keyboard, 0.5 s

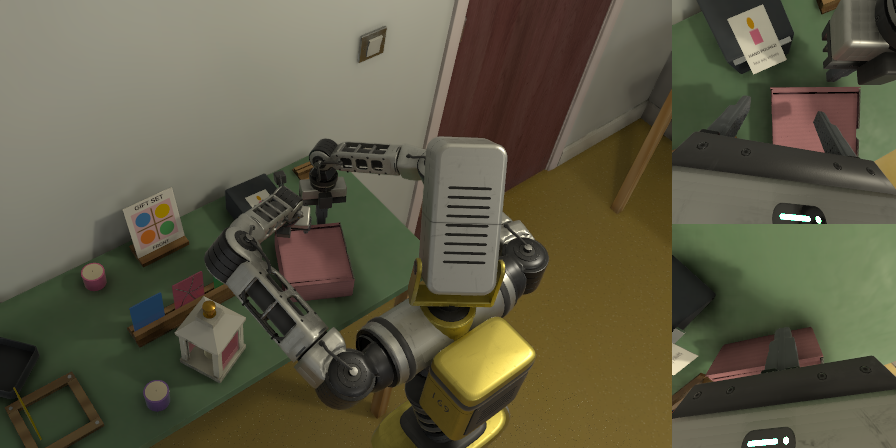R 74 1541 1303, 2 99 -14, 98 1 18, 0. L -16 1469 1217, 0 90 44, 100 2 -4, 89. Base. Camera 1592, 6 76 64, 100 -7 0

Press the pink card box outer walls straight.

R> a1 f1 L> r1
